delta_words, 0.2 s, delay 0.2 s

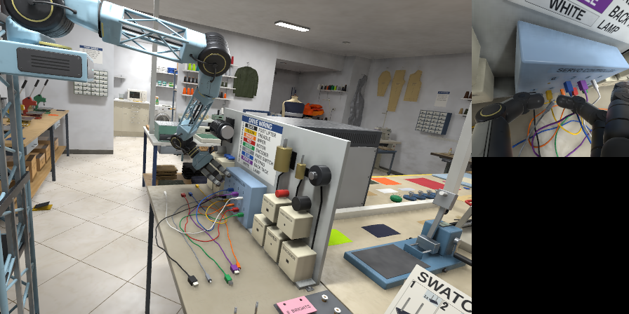R -20 423 1208, 76 64 -14, 13 -36 -92, 20, tips 0 -23 158, 30 119 162, 0 20 160, -30 124 157. Base. Camera 565, 3 24 97, 99 -11 0

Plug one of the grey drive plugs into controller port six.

R left 55 up 26 away 27 tipaway 3 cw 7 tipleft 4 close 1t500499501i500505496m500500500r500501499 B500500500
